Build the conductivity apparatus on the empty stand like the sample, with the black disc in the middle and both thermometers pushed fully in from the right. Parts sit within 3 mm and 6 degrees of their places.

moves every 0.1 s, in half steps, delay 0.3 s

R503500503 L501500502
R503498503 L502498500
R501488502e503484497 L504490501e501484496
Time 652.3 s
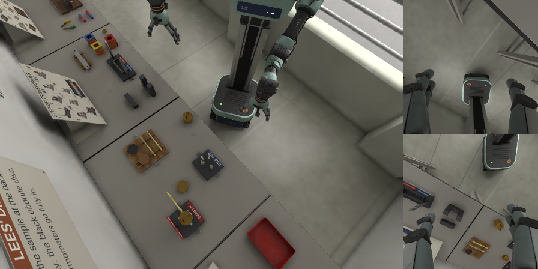C566 R449693464500600500596500470126t500425646i512574647m488574647e457610540 L563741381500600500405500530126t500575645i512426647m488426647e594710449

R501474502e503470497 L504476501e500472498
R503462503e503458495 L503462503e500460498
R503456503e505452495 L503454503e499454496
R503448503e507448496 L501450502e499452496
R503452503e505450497 L502454500e499452496
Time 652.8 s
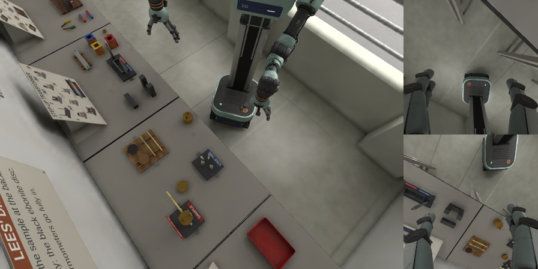C566 R449688464500600500596500470126t500425646i512574647m488574647e457606540 L563736381500600500405500530126t500575645i512426647m488426647e594705449

R503454503e505450497 L502454500e501452496
R503458503e503454495 L503456503e501454496
R502458500e503454495 L503458503e500456498
R503462503e503456495 L503462503e500458498
R503462503e501456496 L502462500e500456498
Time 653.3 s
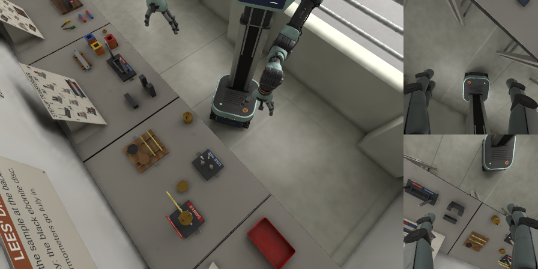C566 R449676464500600500596500470126t500425646i512574647m488574647e457596540 L563724381500600500405500530126t500575645i512426647m488426647e594695449

R503462503e501456496 L502462500e501456496
R503460503e503456497 L503462503e500456498
R503460503e503454495 L503460503e500456498
R503458503e503454495 L504460501e500454498
R503458503e503454495 L502458500e501454496
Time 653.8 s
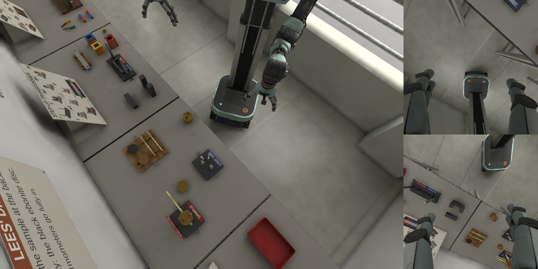C566 R449665464500600500596500470126t500425646i512574647m488574647e457583540 L563712381500600500405500530126t500575645i512426647m488426647e594682449

R501458502e503454497 L504460501e501456496
R501462502e501456494 L503462503e500458498
R503468503e499458494 L503468503e502458500
R503480503e497468493 L501480502e502466500
R503490503 L501492502
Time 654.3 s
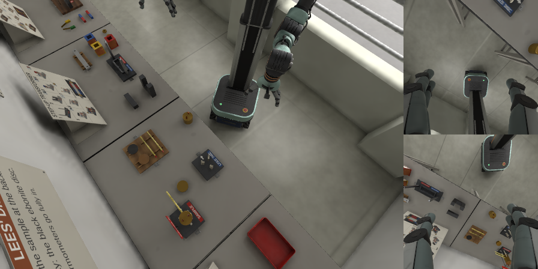C566 R449654464500600500596500470126t500425646i512574647m488574647e457574540 L563702381500600500405500530126t500575645i512426647m488426647e594674449

hold
hold
L504498501
hold
hold
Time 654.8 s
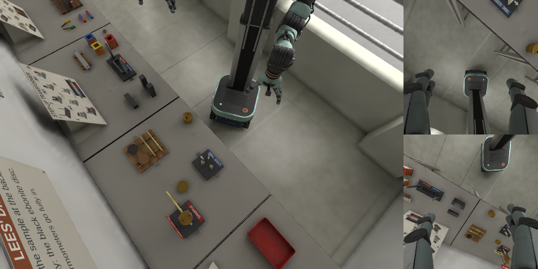C566 R449651464500600500596500470126t500425646i512574647m488574647e457568540 L563699381500600500405500530126t500575645i512426647m488426647e594668449

B504499502
B510497507
B519495512
R499504494 B527493517
B534492522
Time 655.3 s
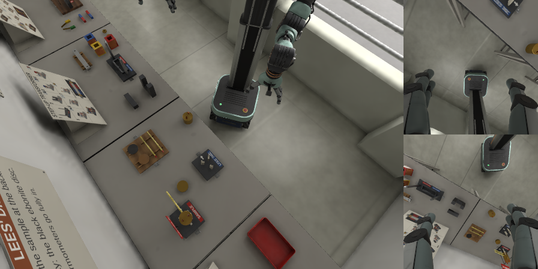C566 R449650463500600500596500471126t500425646i512574647m488574647e456568538 L564698380500600500404500529126t500575645i512426647m488426647e594668448

B540490527
B545489530
B551488533
B556487536
B558486538
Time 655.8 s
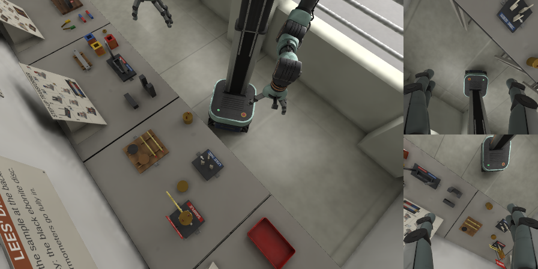C566 R446651434500600500598500479126t500425646i512574647m488574647e447568510 L567699362500600500402500521126t500575645i512426647m488426647e592667433

B562485540
B564485542
B563486541
B563486542
B560486540
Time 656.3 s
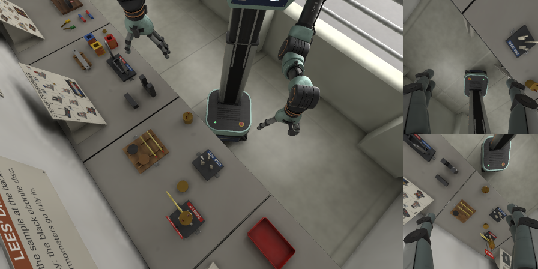C566 R445651394500600500600500492126t500425646i512574647m488574647e438568474 L575698337500600500400500509126t500575645i512426647m488426647e591667413

B557486538
B554487535
B550488532
B546489530
B539490526
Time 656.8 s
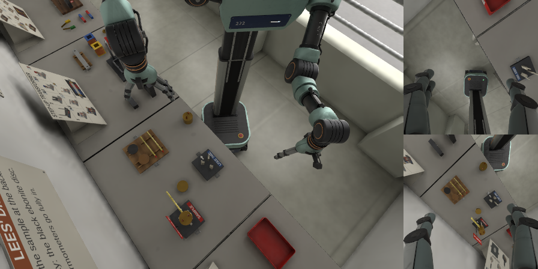C566 R452651346500600500600500506126t500425646i512574647m488574647e433568424 L589699309500600500400500494126t500575645i512426647m488426647e593668387

B533492522
B525494517
B517496511
B510497506
hold
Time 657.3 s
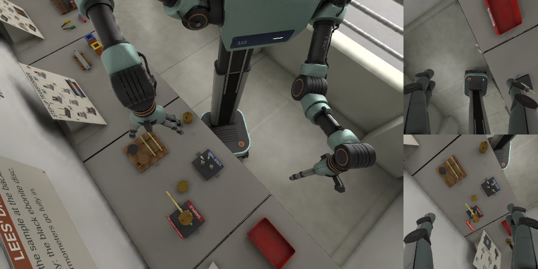C566 R460651315500600501599500516126t500425646i512574647m488574647e433568389 L600699291500600500401500484126t500575645i512426647m488426647e597668368

hold
hold
hold
hold
hold
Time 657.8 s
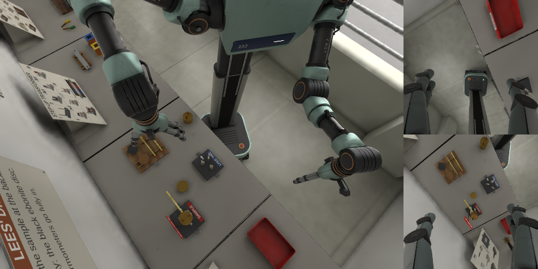C566 R462651311500600500598500518126t500425646i512574647m488574647e433568382 L601698290500600500402500483126t500575645i512426647m488426647e598668365

R503502503500500498500
R507504504499500496500
R516506502496498489500
R525510500496496483500
R534514496496496474500
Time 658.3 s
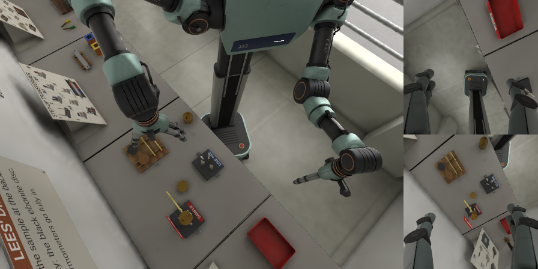C566 R462651311501600500598499517126t500425646i512574647m488574647e434568382 L602699289500600500402500483126t500575645i512426647m488426647e598668364

R542516489493498468500
R548514487492498463500
R555512484489498458500
R558506481486500454500
R559500477483502451500
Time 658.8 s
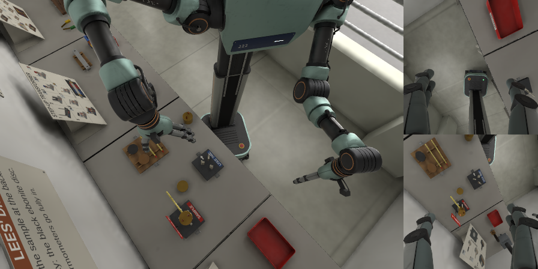C566 R471654308522597496596479520126t500425646i512574647m488574647e430573382 L602699289500600500402500483126t500575645i512426647m488426647e598668364

R558492471480504446500
R556486464478508444500
R547480460476514443500
R536476453476520443500
R524472450476526443500
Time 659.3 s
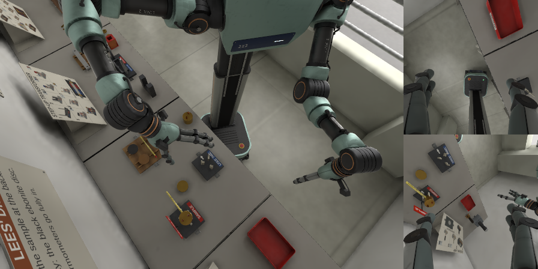C566 R486653300561577482579444525126t500425646i512574647m488574647e421587382 L602698289500600500402500483126t500575645i512426647m488426647e598668364

R509474447478532445500e482594508
R494480445481536448500e488592509
R478490444485540451500e492592515
R467502447490542455500e500600518
R457514449497546460500
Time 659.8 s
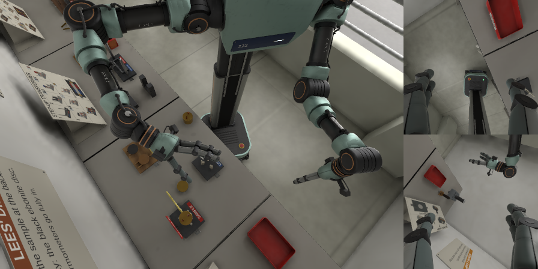C566 R493645285582534454549417526126t500425646i512574647m488574647e414611384 L602698289500600500402500483126t500575645i512426647m488426647e598667364

R451530454502548464500
R449546463508546465500
R451564472514544468500
R457578482521542474500
R463590489524538477500
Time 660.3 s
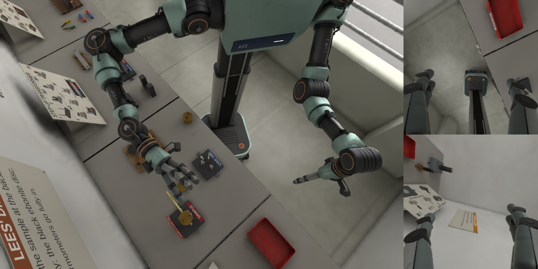C566 R482648270563503423523404516126t500425646i512574647m488574647e415636388 L602698289500600500402500483126t500575645i512426647m488426647e598668364

R474598498528532478500
R482606506531528481500
R492610515535522484500
R501608521536518486500
R510604527536514486500
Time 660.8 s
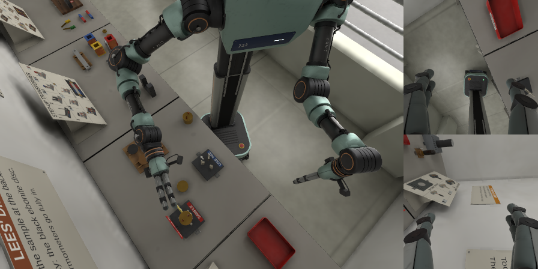C566 R471674265533511406499401488126t500425646i512574647m488574647e425663396 L602699289500600500402500483126t500575645i512426647m488426647e598667365

R517592531532510487500
R521582532529506488500
R523570532525504490500
R522556528520502492500
R519542523516500493500
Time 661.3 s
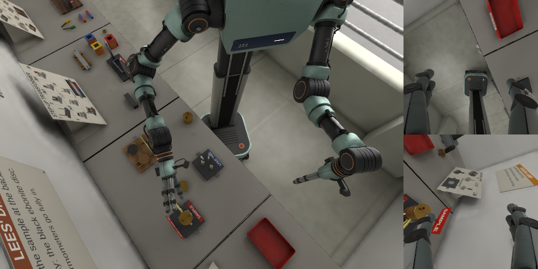C566 R472699271525533409485408463126t500425646i512574647m488574647e433674400 L602698289500600500402500483126t500575645i512426647m488426647e598667365

R515530516512500495500
R510518511507500497500
R506508508504500499500
hold
hold
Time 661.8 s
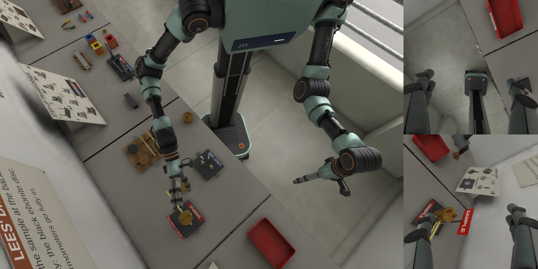C566 R477711276527544414478416450126t500425646i512574647m488574647e439680403 L602698289500600500402500483126t500575645i512426647m488426647e598667365

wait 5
R499510506502498509500t500507500i500494500m500494500
R494524507506494518500t500512500i500488500m500488500
R489546510513490532500t500511500i500489500m500489500
R485562513520484546500t500509499i500490499m500490499
R483574521524478553500t500507500i500489500m500489500
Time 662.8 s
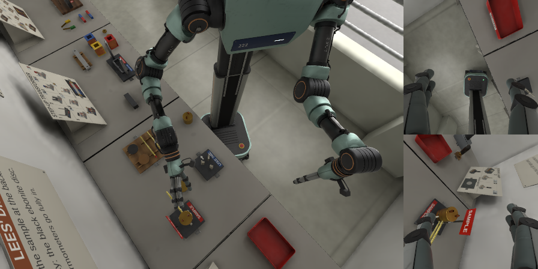C566 R477713277526548416482417447124t500429646i512570647m488570647e440680403 L602698289500600500402500483126t500575645i512426647m488426647e598667365

R483576527528474554500t500506500i500489500m500489500
R486572534531470551500t500506500i500488500m500488500
R489566538534466547500t500506500i500489500m500489500
R494562544535462541500t500507500i500496500m500496500
R499558549538458538500t500508500i500496500m500496500
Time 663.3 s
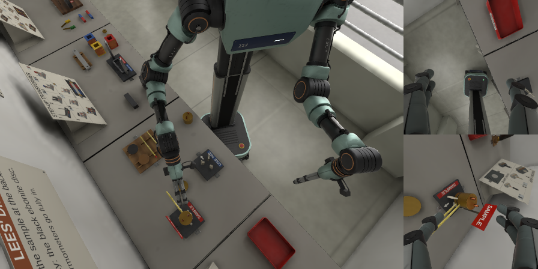C566 R473729281516569430521428434094t500442646i512554647m488554647e446684400 L602699289500600500402500483126t500575645i512426647m488426647e598667365

R503548550537456533500i500500499m500500499
R506544553538456530500t500504500i500493500m500493500
R509544556540454524500t500500499i500499500m500499500
R511544556539452517500i500499500m500499500
R512550552536456513500t500510499i500493499m500493499
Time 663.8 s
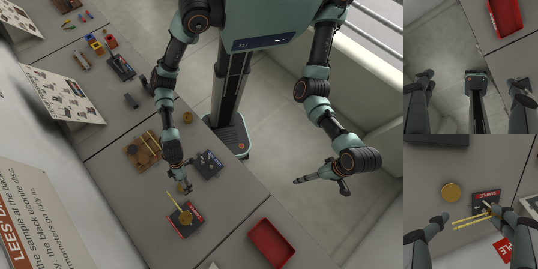C566 R471746294505593464569471434074t500453646i512544646m488544646e457690394 L602698289500600500402500483126t500575645i512426647m488426647e598667365

R512552544531464509500t500503500i500501500m500501500
R509544531521474505500
R508534520512484503500
R504520511506492501500
R503510507
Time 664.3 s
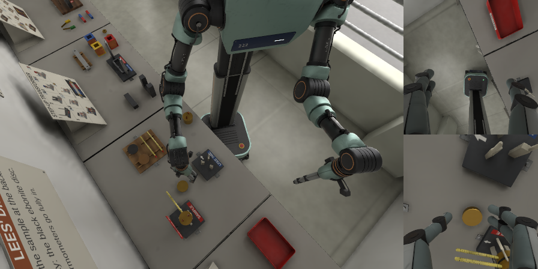C566 R474758307501600494591497458063t500458645i512539646m488539646e465692389 L602698289500600500402500483126t500575645i512426647m488426647e598667365

R500504502
R500502502500500500500
hold
hold
R494498501500486500500
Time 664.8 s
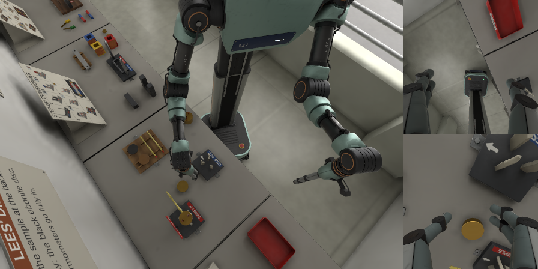C566 R475763309500600500594500465069t500456645i512542647m488542647e468693388 L602698289500600500402500483126t500575645i512426647m488426647e598667365

R486494499500470500500
R476490496500450500500
R470488495500436500500
R466488494498428500500
R466490494498426500500
